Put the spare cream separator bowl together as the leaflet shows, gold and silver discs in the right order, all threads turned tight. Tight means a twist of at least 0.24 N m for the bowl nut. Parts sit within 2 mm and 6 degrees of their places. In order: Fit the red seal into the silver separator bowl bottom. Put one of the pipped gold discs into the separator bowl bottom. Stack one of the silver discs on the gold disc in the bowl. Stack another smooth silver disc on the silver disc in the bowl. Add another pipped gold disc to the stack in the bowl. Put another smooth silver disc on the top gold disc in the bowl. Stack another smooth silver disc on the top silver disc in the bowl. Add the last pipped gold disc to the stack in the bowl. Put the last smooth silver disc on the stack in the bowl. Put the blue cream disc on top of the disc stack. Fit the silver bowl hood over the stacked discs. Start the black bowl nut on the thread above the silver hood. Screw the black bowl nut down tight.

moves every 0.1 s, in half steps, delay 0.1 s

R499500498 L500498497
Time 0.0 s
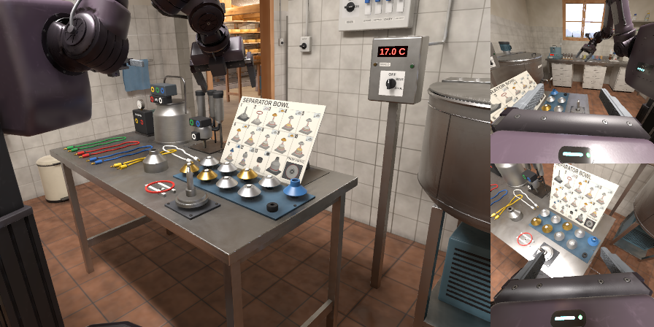C520 R490529457514573567599492487110e444434456 L397520552577507437437505423110e283518539

B499497499
B497490495
B493481489
B490471484
L508496488 B487463479
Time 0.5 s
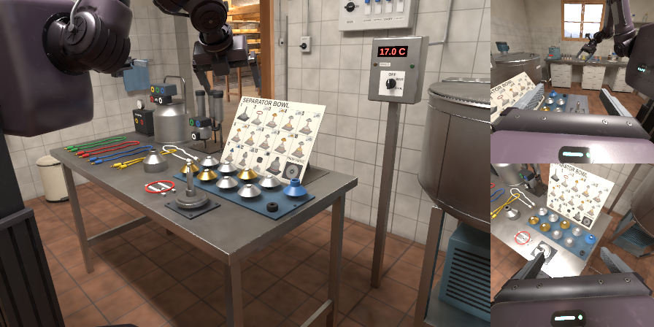C520 R493529451516573566599492485110e448434452 L403520548576506435435505424110e288518537

B484455475
R503500494 B481449472
B480445470
B478441467
R490500518 B475434464
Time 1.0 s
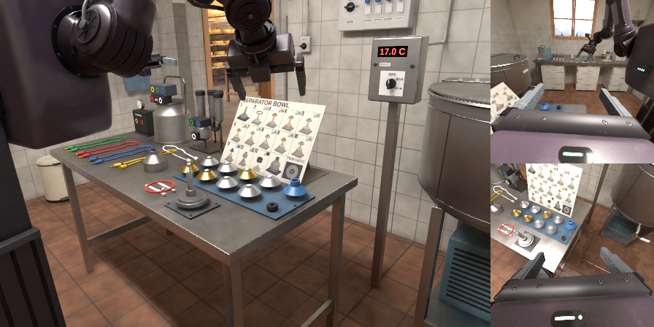C520 R515529413523572565596493475110e467434426 L436518519568508427427506432110e316518526

B476436468
B479441468
B480445468
B482450470
B483455473
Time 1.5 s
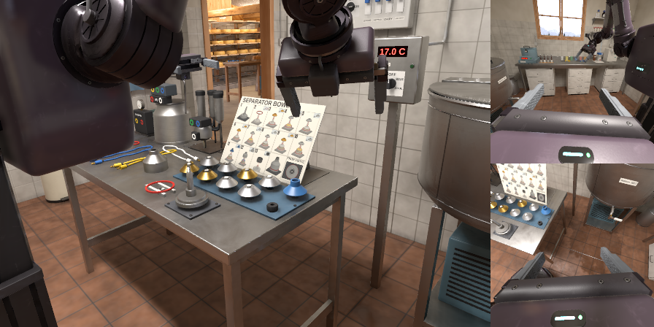C520 R534529374530573561593492464110e487434388 L468519488560507420420505440110e354517504

B485459476
B488467481
B493476487
B495485491
B497493496
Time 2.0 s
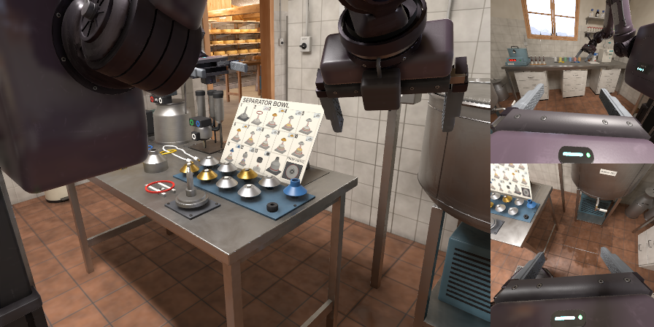C520 R545529345535573558590492456110e499434360 L488520465553506415415505448110e375518489

hold
hold
hold
hold
hold
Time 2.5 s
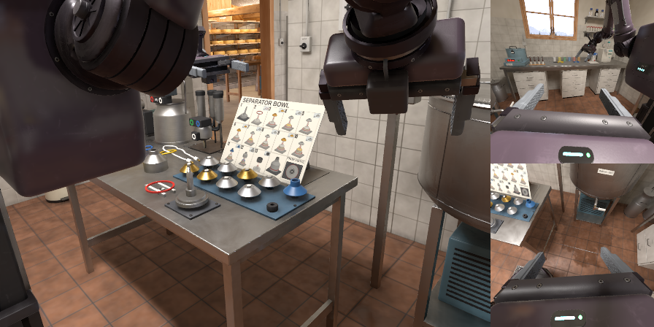C520 R544529343535573558589492456110e501434357 L488520463552507415415505448110e377518488

hold
hold
hold
hold
E501500
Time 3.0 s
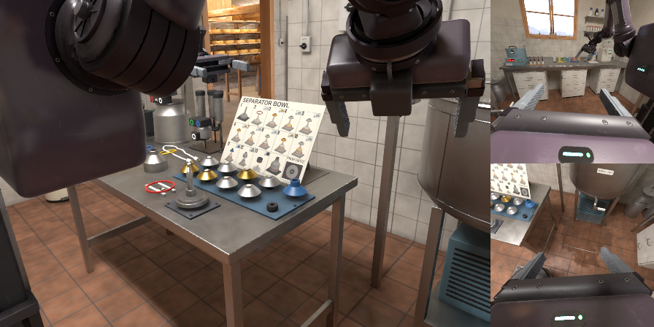C520 R544529342535573558589492456110e501434356 L489520462552507415415505448110e377518488

E515497
E542491
E576484
E606478
E626474
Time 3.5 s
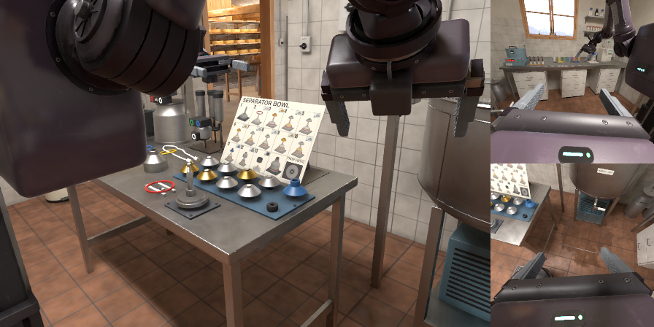C520 R544529342535573558589492456110e501434356 L489520462552507415415505448110e377518488

E633473
E624475
E602480
E568486
hold
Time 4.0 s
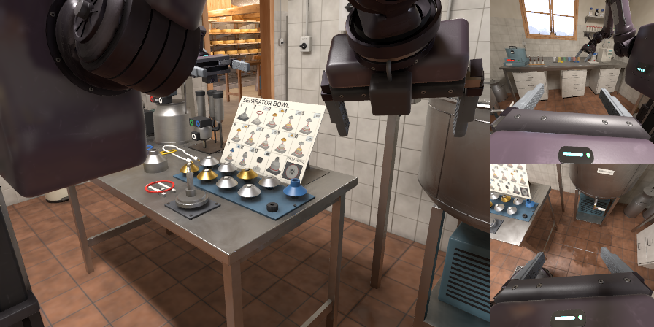C520 R544529342535573558589492456110e501434356 L489520463552507415415505448110e377518488

hold
hold
hold
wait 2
L496500498
L491510505500494504500
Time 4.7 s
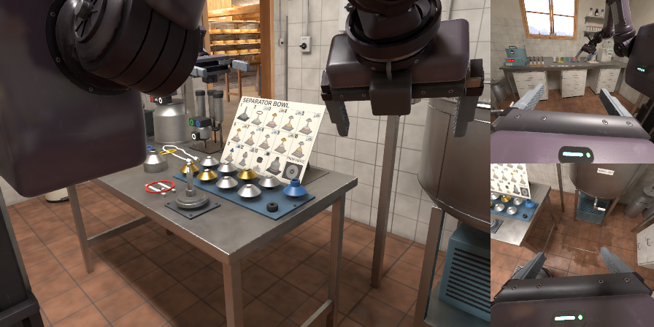C520 R544529342535573558589492456110e501434356 L488520463552507415415505448110e377518488

L483522514501486508500
L470534523500478514500
L461546533500472518500
L460552537500470520500
L460552537500470520500
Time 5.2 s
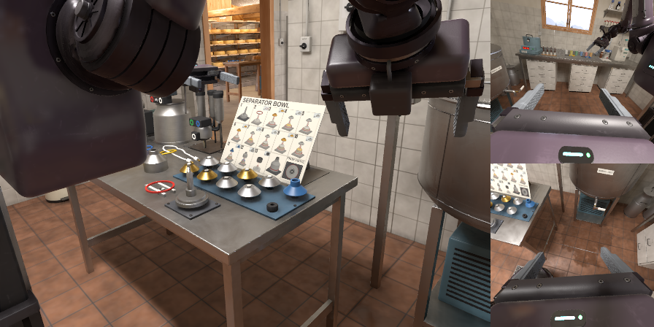C520 R544529342535573558589492456110e501434356 L482529469566514426426495433110e365519484

L460552537500470520500
L460552537502470520500
L460552537502470520500
L460552537500468518500
L458552537500468520500
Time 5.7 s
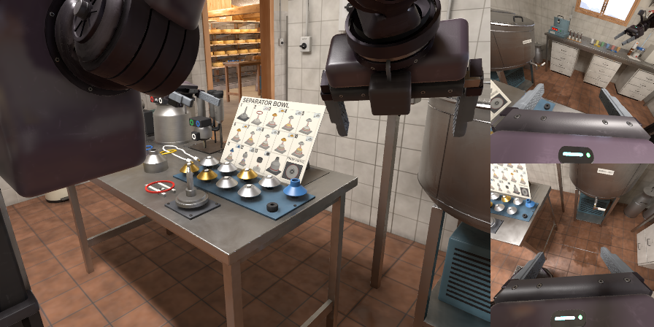C520 R544529342535573558589492456110e501434356 L471544480581529448451484414110e348511476

L458552537500470520500
L458552539500470520500
L456554539500470520500
L456552537502470520500
L456552537502468520500
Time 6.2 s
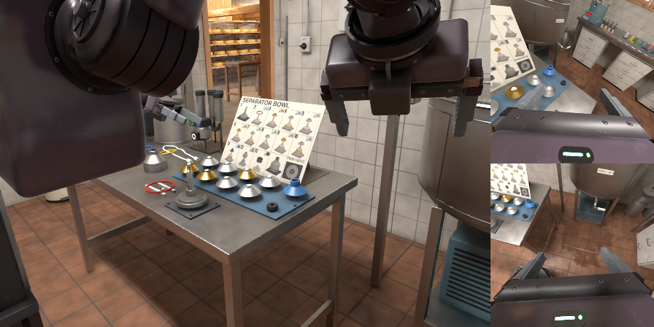C520 R544529342535573558589492456110e501434356 L459559492585545473482477404110e339498469

L454552537500468520500
L454552537500470520500
L454554537500470520500
L454552537502470520500
L454550537502470520500
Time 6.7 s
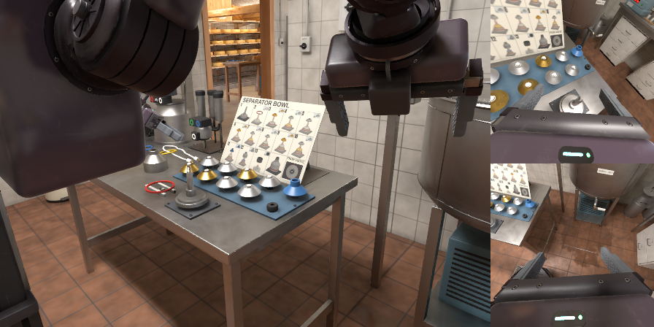C520 R544529342535573558589492456110e501434356 L448573502580560496512477403110e337492466

L454552535500470520500
L454554535500468520500
L454554535502468520500
L455556531500470520500
L459558529500470520500
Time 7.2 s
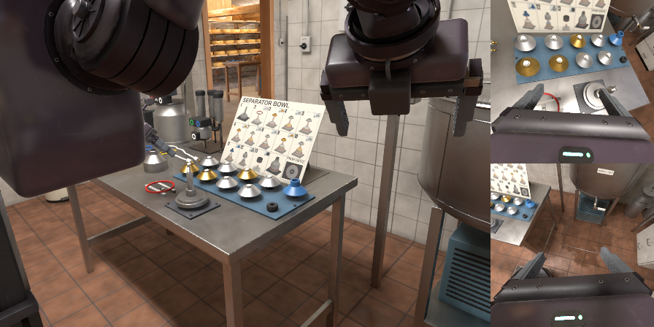C520 R544529342535573558589492456110e501434356 L435588512565574518544483412110e337492467

L461558529502468520500
L462560524500470520500
L464560522500470520500
L470556519502472518500
L479542512502480514500
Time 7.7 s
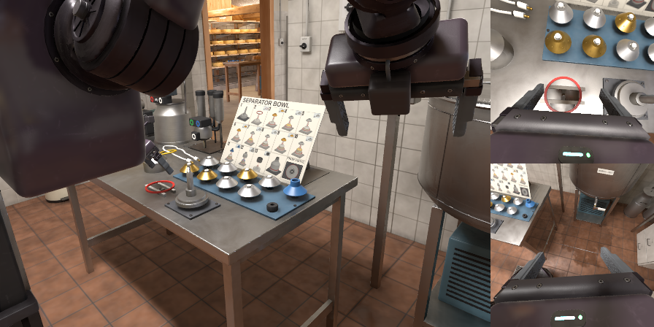C520 R544529342535573558589492456110e501434356 L423607521540585535572495430110e340501470

L487524506501488508500
L494510501500494504500
L498502498
hold
hold
hold
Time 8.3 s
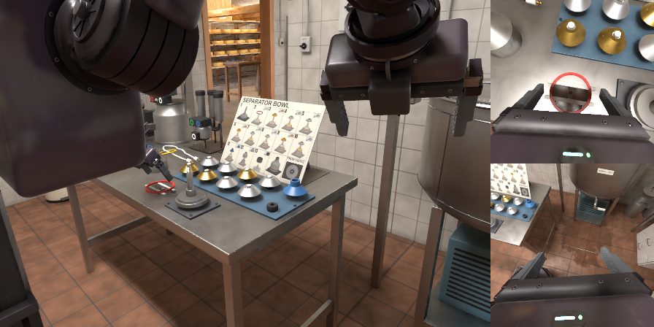C520 R544529342535573558589492456110e501434356 L421612523532587539577500437110e342507471

hold
L502498496
hold
L500496496
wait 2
L498514500
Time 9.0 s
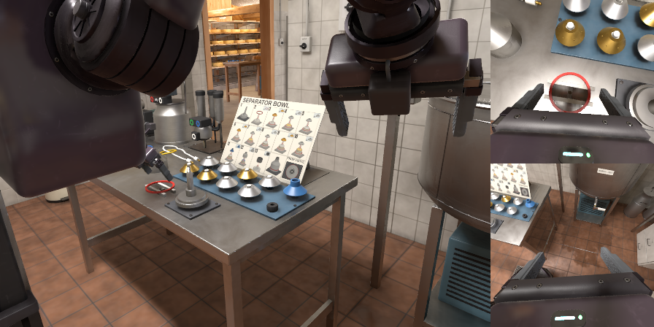C520 R544529342535573558589492456110e501434356 L421612522532586539577500437110e342506471

L496528500
L498534500500500502500
L498534500
L500526498
L500516498
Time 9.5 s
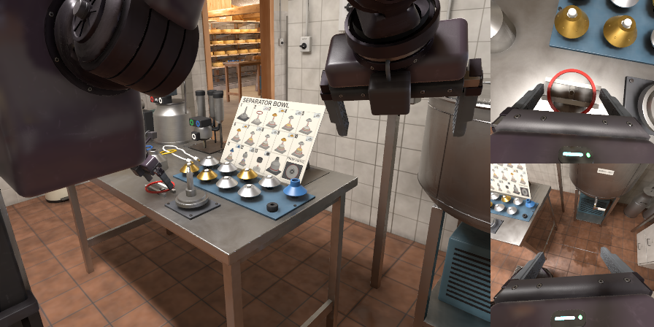C520 R544529342535573558589492456110e501434356 L420620523531587538577500437110e343512472

L498508498
hold
hold
L500498498500500500490
hold
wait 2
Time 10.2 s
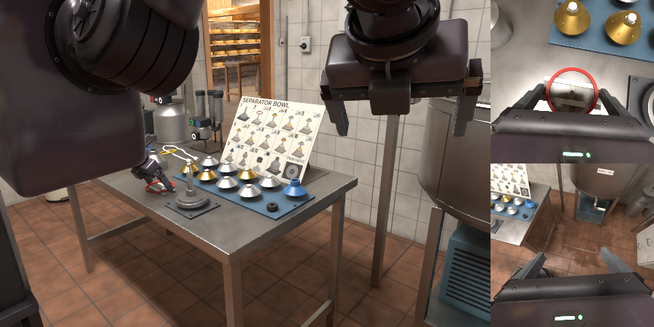C520 R544529342535573558589492456110e501434356 L420622523531587539577500437110e344513472

hold
hold
L500498498500500500497
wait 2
L500486498
L502468496
L507444491
L515426486502502500500
